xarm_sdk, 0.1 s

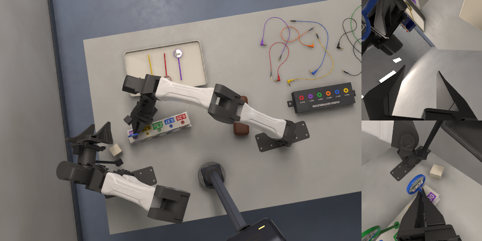R 213 225 69, -60 48 -64, 63 78 0, 4. L 273 326 115, 93 -33 -14, 19 80 -57, 75. Camera 65 97 1315, 12 -3 -99, -29 -96 0
right.set_servo_cartesian([212.9, 224.8, 69.2, -179.7, -50.6, 140.8])
right.set_gripper_position(42)
left.set_servo_cartesian([273.4, 325.6, 114.7, -104.0, 54.3, -120.7])
left.set_gripper_position(850)

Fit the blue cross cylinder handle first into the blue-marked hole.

right.set_servo_cartesian([212.8, 224.7, 70.7, -179.6, -50.5, 140.8])
right.set_gripper_position(0)
